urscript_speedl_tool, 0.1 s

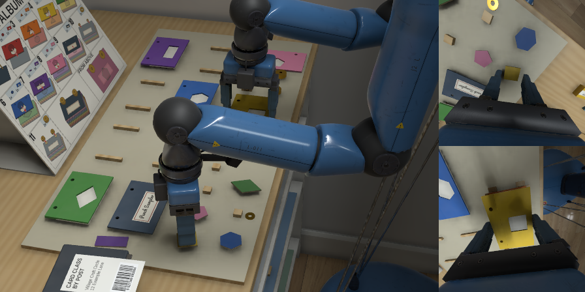R 41 848 1220, 0 100 0, 97 0 -24, 83. L -78 870 903, 0 100 0, 11 0 -99, 43. Base. Camera 918, -1 61 79, 100 2 0

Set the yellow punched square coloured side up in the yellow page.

speedl(in_tool([-0.001, 0.001, 0.051, 0.00, 0.00, 0.00]), a=5) # right
rq_move(57) # right
speedl(in_tool([0.000, 0.000, 0.000, 0.00, 0.00, 0.00]), a=5) # left
rq_move(138) # left
set_base([0.000, 0.000, 0.00])
